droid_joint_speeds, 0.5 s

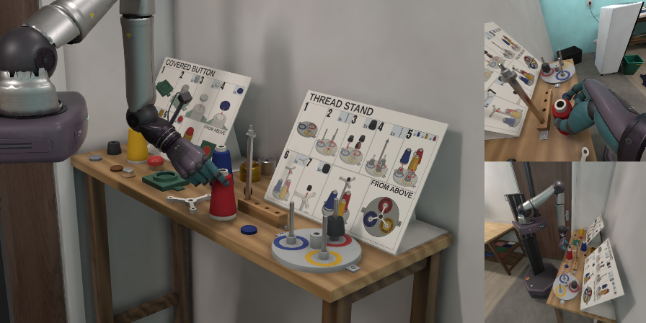R joints -50 63 1 116 83 -56 57, 443 179 102, 68 18 -71, 26 -97 0, 26, tips 15 18 125, 15 73 125, 6 45 63, -10 43 55, -22 42 51. Torso joints 812. Base. Camera 359 -1384 674, 8 94 -32, 100 -9 0

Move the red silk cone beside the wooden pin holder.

[0.00, 0.01, 0.00, -0.01, 0.00, 0.00, 0.00, 0.88, 0.000, 0.000, 0.000, 0.000, 0.000, 0.000, 0.000, 0.000, 0.000, 0.000, 0.000, 0.000, 0.000, 0.000, 0.000, 0.000, 0.000, 0.000, 0.000]
